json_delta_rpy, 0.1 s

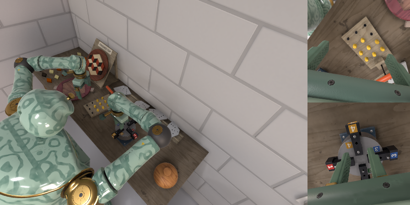R 414 2 155, 0 0 -100, 1 100 0, 34. L 410 321 193, -1 1 -100, 86 51 0, 110. Base. Camera 84 -450 992, 54 39 -75, 67 -73 10

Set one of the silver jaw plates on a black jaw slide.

{"base": {"forward": 9.3, "left": -4.3, "turn_left": 0.8}}
